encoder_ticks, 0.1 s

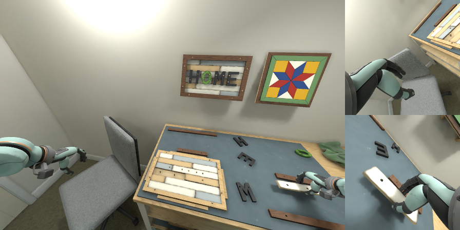R joints -7 59 18 91 77 -65 18, 401 -583 67, 2 0 -100, 98 -18 2, 30, tips 13 16 104, 18 58 105, 3 58 105. L joints 86 110 -95 129 81 -42 51, 412 368 208, 0 1 -100, -98 18 0, 41, tips 13 -12 105, 18 -66 105, 3 -66 106. Torso joints 271. Base. Head 0 27. Camera 135 -1 620, 84 0 -54, 0 -100 0
1968,2714,2252,3087,2929,1303,2253,30,13,16,104,18,58,105,3,58,105,3030,3302,962,3517,2973,1565,2632,41,13,-12,105,18,-66,105,3,-66,106,271,0,0,2048,2047,2357

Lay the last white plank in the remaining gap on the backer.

1964,2713,2231,3164,2882,1278,2350,15,14,30,101,17,50,103,3,54,104,3030,3302,962,3517,2974,1565,2632,42,13,-12,105,18,-67,105,3,-66,106,271,0,0,2048,2048,2358
